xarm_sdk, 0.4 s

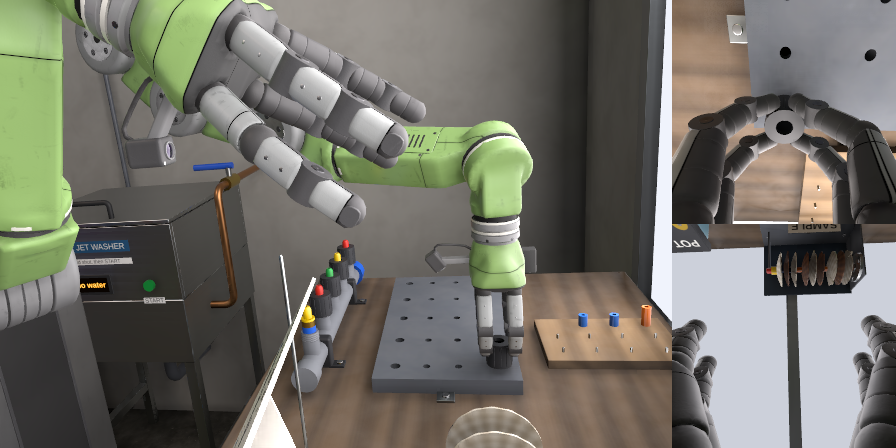R 568 -363 367, 82 0 -57, 0 100 0, 126, tips 18 -74 147, 18 74 147, -18 74 147, -18 -74 147. L 653 29 36, 0 0 -100, -1 100 0, 6, tips 19 11 145, 18 -11 145, -18 -12 145, -18 13 145. Base. Camera 612 -675 409, -22 94 -26, 97 20 -10
right.set_servo_cartesian([568.0, -362.6, 367.1, -179.9, 55.0, -180.0])
right.set_gripper_position(850)
right.move_thumb(18.4, -73.8, 146.7)
right.move_index(18.4, 73.7, 146.7)
right.move_middle(-18.4, 73.7, 146.7)
right.move_ring(-18.4, -73.7, 146.7)
left.set_servo_cartesian([653.5, 29.2, 35.7, -179.8, 0.1, -179.4])
left.set_gripper_position(41)
left.move_thumb(19.3, 10.9, 145.0)
left.move_index(18.4, -11.3, 145.2)
left.move_middle(-18.4, -11.9, 145.1)
left.move_ring(-18.4, 13.1, 145.3)
base.move(0.0, 0.0, 0.0)

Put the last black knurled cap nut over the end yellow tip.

right.set_servo_cartesian([567.9, -362.6, 367.2, -179.9, 55.0, -180.0])
right.move_index(18.4, 73.6, 146.7)
right.move_middle(-18.4, 73.6, 146.7)
left.set_servo_cartesian([635.6, 29.3, 81.4, -179.9, 0.1, -167.4])
left.set_gripper_position(0)
left.move_thumb(18.3, 3.9, 142.0)
left.move_index(18.4, 0.8, 140.2)
left.move_middle(-18.4, 0.1, 140.0)
left.move_ring(-18.4, 1.1, 140.3)
